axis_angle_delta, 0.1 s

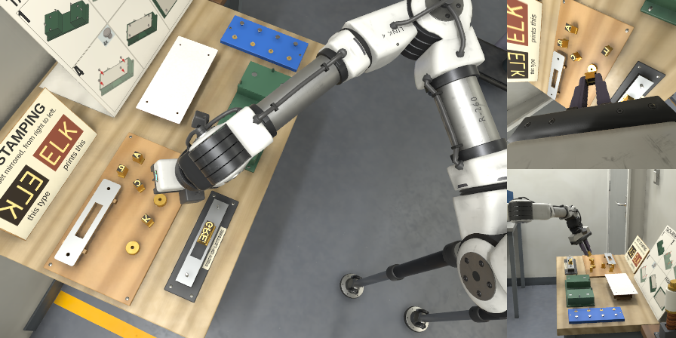R 744 31 100, 40 3 -92, -73 -60 -33, 15. Base. Camera 566 232 771, 8 -41 -91, -91 -40 10

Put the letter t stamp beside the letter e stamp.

position: -4.0 3.3 0.0; rotation: 0.46 0.12 -0.88 16.0; gripper: 0.0
base: 0.0 0.0 0.0
